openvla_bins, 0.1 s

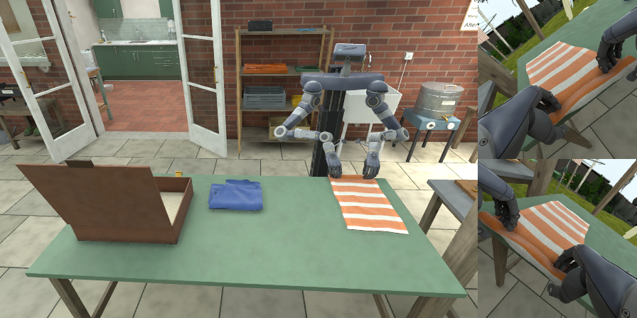R 602 93 1606, 17 86 47, 10 46 -88, 34, tips 15 24 124, 21 73 125, 4 72 125, -12 71 122, -28 73 110. L 771 96 1593, -14 86 50, 22 -46 86, 34, tips 15 -24 124, 21 -71 125, 4 -73 125, -13 -71 122, -27 -73 109. Base. Camera 1744, -2 -85 -52

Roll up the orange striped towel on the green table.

128 128 131 120 128 129 90 128 128 128 128 127 128 128 127 128 128 128 128 128 128 128 128 127 130 118 127 129 93 128 128 128 128 128 128 128 128 128 128 128 128 128 128 128 128 128 128
